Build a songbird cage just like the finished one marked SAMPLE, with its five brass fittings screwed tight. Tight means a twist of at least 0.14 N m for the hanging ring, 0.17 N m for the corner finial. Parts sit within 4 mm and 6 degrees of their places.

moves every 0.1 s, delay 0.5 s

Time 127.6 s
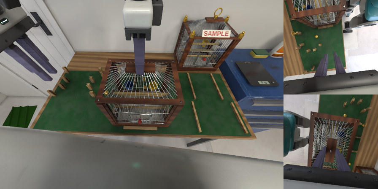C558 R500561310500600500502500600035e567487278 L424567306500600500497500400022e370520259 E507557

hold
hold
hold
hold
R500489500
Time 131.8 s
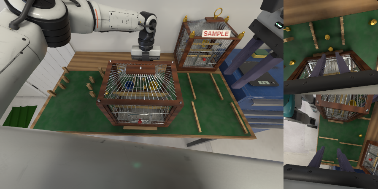C558 R574567302500600500502500600048e624503246 L505615345500599486600500496038e451526307 E507557

L500507499
L500515498500499500500
L500522497
L500523497
L500520497
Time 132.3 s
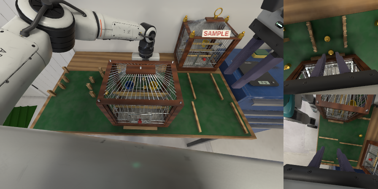C558 R574567302500600500502500600048e624503246 L505622345500599488600500497038e451529308 E507557

L500513499500500500478
L500507500
L500503500
hold
hold
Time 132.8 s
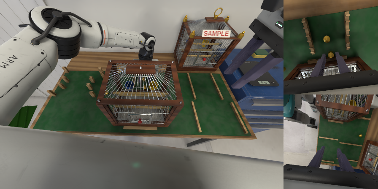C558 R574567302500600500502500600048e624503246 L505631344500599488600500498038e452534308 E507557

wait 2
L500489500500500500490
R499501501500500500490 L498477501
R493505507500501500500 L493464504500501500500
R486509516500503501500 L488457505
R479514525500505502500 L485453507500501500500
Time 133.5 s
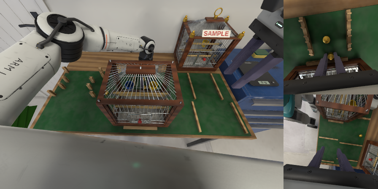C558 R574567302500600500502500600048e624503246 L505634343500599488600500498024e453536308 E507557

R474519532500505503500 L484451507500502500500
R472521535501505503500 L484450507
R471522537501506502500e474502533 L484451507499501501500
R472522538501505502500e472504533 L484451504499502501500e491475493
R473523539501504503500e472508531 L483451501500503500500e488473492
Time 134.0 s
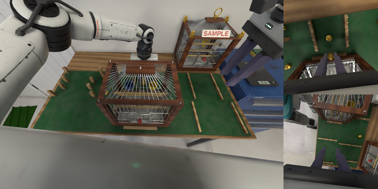C557 R571569306499600500504500600038e622502250 L502620345500599488600500497024e448527308 E507557

R474523539502504503500e472512530 L483452494500504500500
R474524539502504502500 L483454486499506500500
R475524539502504501500 L483457477499507500500
R476525539502504502500 L484462470499508500500
R474525537502504502500 L485467463499510501500
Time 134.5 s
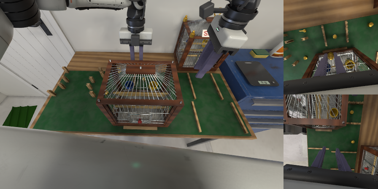C558 R557580324495600500514501599038e609503268 L494593348499599488600500494024e440513305 E507557

R472527534502505502500 L487472458499511501500
R468529528502507503500 L488475455499511500500
R465531523503509504500 L488478454499511500500
R462531516503510504500 L487482452499510500500e476487480
R460531509503511505500 L486488451499510500500e476489480
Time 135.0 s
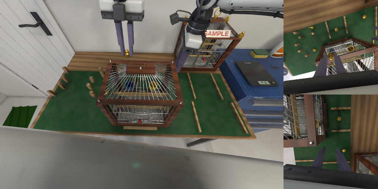C558 R543593345492600501522501598038e591513284 L485569339498599489598500483024e428499299 E507557

R461529503503512505500 L484499451499509500500e475496482
R464526499503512505500 L483509453499508501500e474501485
R472520497503510504500 L482515457499507500500e476505487
R482514497502506503500 L484518462499506500500e478506489
R491507499501503502500 L489520472499504500500
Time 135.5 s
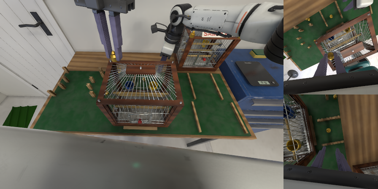C558 R525609359486599505535500594038e572527293 L478556315496599490593500463024e413490288 E507557

L494519483
R500500500 L497518492
L499517498499500500500
L500510500
hold
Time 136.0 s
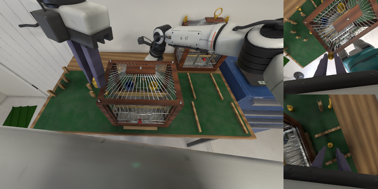C558 R508622359481597512552500586038e565533294 L468560291494599491586501450024e399490280 E507557

L500500500
hold
R500501500
R498507501
R496515502
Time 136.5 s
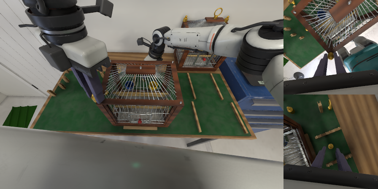C558 R507622358480597512552500585038e565533294 L467569286494599490585500448024e397493280 E507557

R495521502
R495523503501500500500
R495519502
R497513502501500500477
R498507501
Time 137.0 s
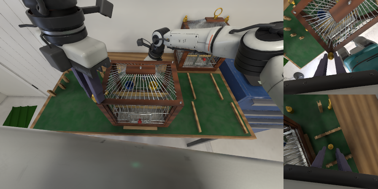C558 R506624359480597512552500585038e564534294 L466569286494599490585500448024e397493280 E507557

R499504500
hold
hold
hold
hold
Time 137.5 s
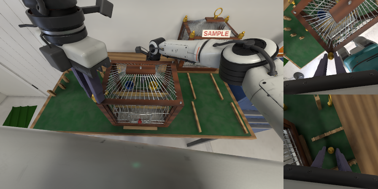C558 R504634360480597513552500585038e559542294 L466569286494599490585500448024e397493280 E507557

hold
R501488501
R502474501
R505461501499500501500
R508453501498501503500
R511448503498501504500e517469498
R512447502499501503500e516469497
